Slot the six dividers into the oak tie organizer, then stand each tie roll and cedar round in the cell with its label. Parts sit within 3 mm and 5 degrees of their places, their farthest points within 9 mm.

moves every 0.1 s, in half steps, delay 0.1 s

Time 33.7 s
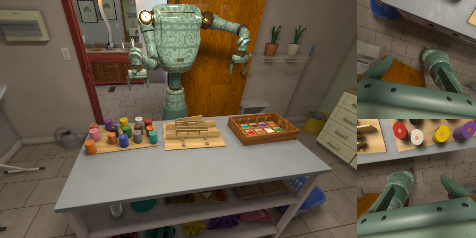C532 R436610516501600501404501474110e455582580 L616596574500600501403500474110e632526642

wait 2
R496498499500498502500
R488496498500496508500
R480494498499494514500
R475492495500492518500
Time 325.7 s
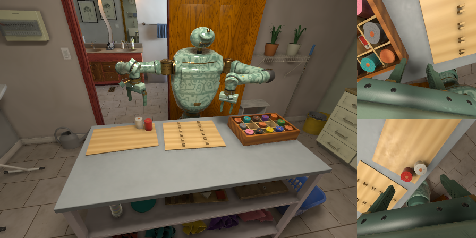C532 R440618482500600500414500551110e404582542 L583639495500600500409500541048e649584523

B501495495
B502487486
B502477476
B503467466
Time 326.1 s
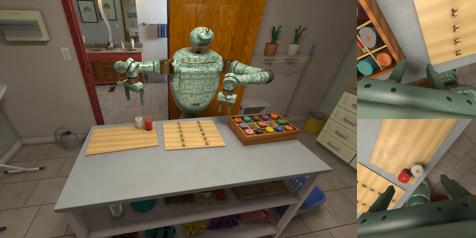C532 R431618484500600500416500554110e397582546 L575639492500600500410500544048e642584518

B504459458
B504453451
B504448446
B504443441
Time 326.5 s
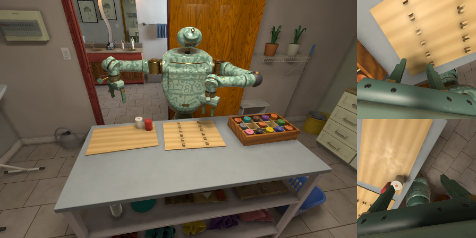C532 R398618496500600500425500566110e373582562 L541639483500600500417500556048e611584499

L496498501500500500500 B504441439
B504440437
B504443440
B504445443
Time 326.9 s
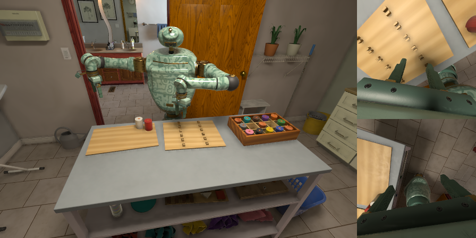C532 R357618518500600500438500578110e345582587 L496639479500600500429500570048e568584482

B504450449
B504456454
B504464462
B503472471
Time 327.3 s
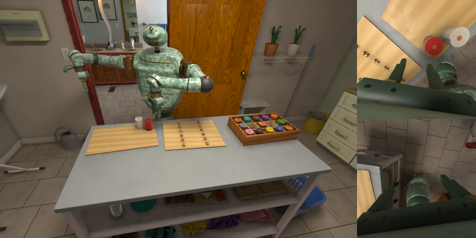C532 R329618539501600500449500586110e327582609 L461639482500600500439500579048e534584474

B502482481
L506500501 B501491491
hold
hold
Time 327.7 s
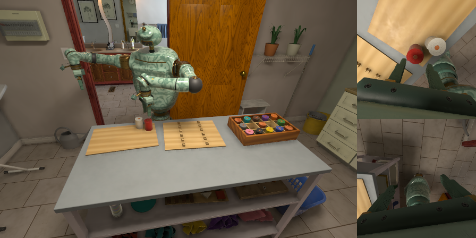C532 R323618545500600500452500588110e323582615 L453639483500600500442500582048e525584473

hold
hold
L498518500500500500514
L500536498500498500500
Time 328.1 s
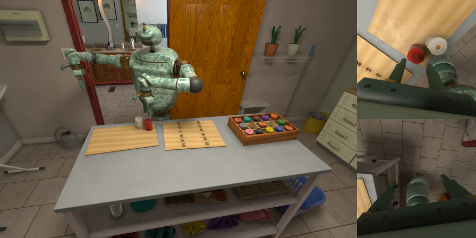C532 R323618545500600500452500588110e323582615 L453640483500600500442500581062e525585473

L500542500
L500536500
L500522500
hold
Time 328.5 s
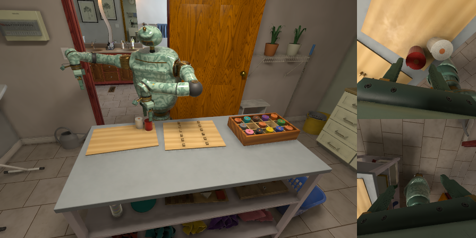C532 R324618545500600500452500588110e323582615 L453648483500600500441500581062e525590473

hold
hold
L500510502
L502522500
L502530500
